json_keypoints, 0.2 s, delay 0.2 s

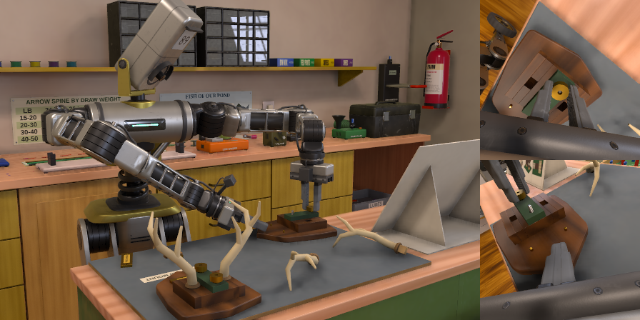R 358 243 40, 38 83 -41, 91 -41 0, 0. L 356 395 77, 0 0 -100, 87 50 0, 22. Base. Camera 1568 -394 456, -89 42 -17, 43 90 0
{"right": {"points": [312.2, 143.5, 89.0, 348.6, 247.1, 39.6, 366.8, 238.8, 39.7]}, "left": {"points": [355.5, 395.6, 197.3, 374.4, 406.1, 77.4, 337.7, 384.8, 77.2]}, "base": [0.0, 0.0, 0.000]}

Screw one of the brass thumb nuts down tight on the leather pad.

{"right": {"points": [312.3, 143.0, 82.1, 347.5, 245.7, 29.9, 365.7, 237.4, 29.8]}, "left": {"points": [357.2, 396.0, 196.3, 366.4, 391.4, 76.4, 348.2, 399.7, 76.3]}}
